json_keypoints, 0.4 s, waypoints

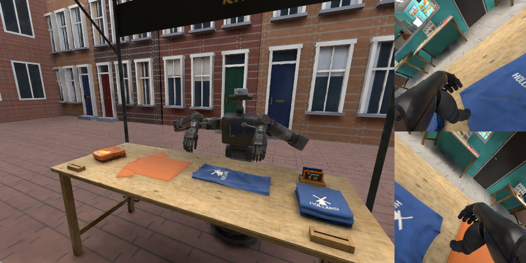R 562 -216 170, 0 0 -100, 100 -1 0, 56, tips 15 12 125, 21 82 125, 4 83 125, -13 83 121, -28 85 109. L 564 176 172, 0 0 -100, -100 1 0, 56, tips 15 -11 124, 21 -82 125, 4 -82 125, -13 -83 122, -28 -85 109. Base. Camera 1598 228 545, -91 -36 -22, -37 93 0
{"right": {"points": [562.7, -216.1, 290.3, 524.5, -215.6, 170.4, 600.5, -216.4, 170.2], "thumb": [14.6, 11.5, 124.6], "index": [21.2, 82.4, 125.3], "middle": [3.9, 82.6, 125.3], "ring": [-12.8, 83.2, 121.1], "little": [-27.6, 85.0, 109.4]}, "left": {"points": [564.2, 175.5, 292.0, 526.4, 176.2, 172.0, 602.3, 175.8, 172.1], "thumb": [14.9, -11.3, 124.2], "index": [21.1, -81.9, 125.3], "middle": [3.9, -82.4, 125.2], "ring": [-12.8, -82.7, 121.5], "little": [-27.8, -84.9, 109.3]}, "base": [0.0, 0.0, 0.000]}

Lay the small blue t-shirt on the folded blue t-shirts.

{"right": {"points": [562.4, -214.8, 290.8, 524.1, -214.5, 170.9, 600.3, -215.3, 170.8], "thumb": [14.7, 11.3, 124.6], "index": [21.2, 82.6, 125.3], "little": [-27.5, 85.2, 109.4]}, "left": {"points": [564.0, 176.5, 292.0, 526.1, 177.3, 172.0, 602.2, 176.9, 172.1], "thumb": [15.0, -11.4, 124.2], "index": [21.1, -82.0, 125.3], "ring": [-12.7, -82.8, 121.6], "little": [-27.7, -84.8, 109.4]}, "base": [21.1, -54.9, 0.039]}
